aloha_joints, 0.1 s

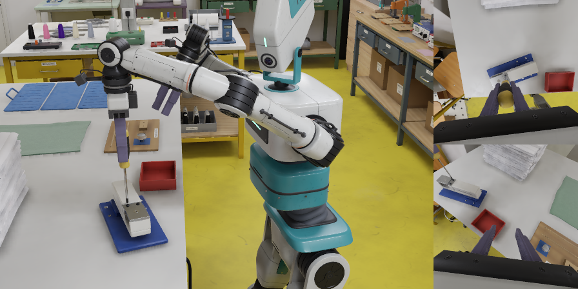R joints 108 65 -61 132 -80 98 53, 389 -216 201, 52 16 -84, 29 -96 0, 55. L joints 127 15 -112 50 -55 105 27, 549 161 226, 0 0 -100, -10 -99 0, 29. Torso joints 396. Base. Camera 646 1449 791, -23 -89 -39, -97 26 -1
[2.217, 0.258, -1.957, 0.868, -0.968, 1.825, 0.465, 0.23, 1.881, 1.126, -1.058, 2.301, -1.388, 1.708, 0.925, 0.43, 0.396, 0.000, 0.000, 0.000]

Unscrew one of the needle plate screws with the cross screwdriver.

[2.189, 0.271, -1.881, 0.874, -1.027, 1.852, -0.019, 0.08, 1.881, 1.126, -1.058, 2.301, -1.388, 1.708, 0.926, 0.43, 0.396, 0.000, 0.000, 0.000]
